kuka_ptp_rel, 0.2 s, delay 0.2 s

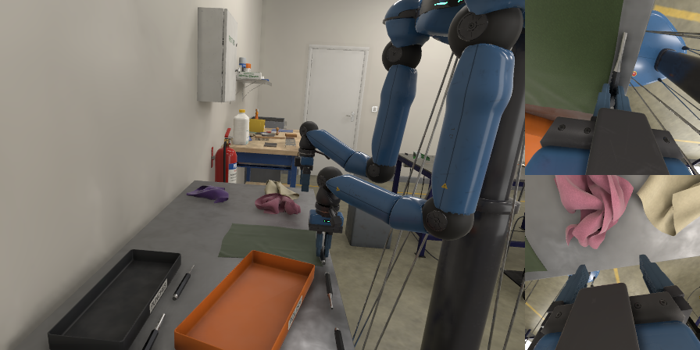R joints 40 -3 117 0 -114 -40, 326 -423 106, 0 0 -100, 0 -100 0, 94. L joints -49 -6 103 0 -97 -43, 290 -24 14, 0 0 -100, -100 3 0, 13. Torso joints 785. Base. Camera 442 892 469, 4 -97 -24, -100 -6 5

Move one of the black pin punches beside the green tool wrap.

L: PTP_REL {A1 0.79, A2 1.45, A3 1.52, A4 0.00, A5 -2.98, A6 -0.80}
L: GRIP(0.0)
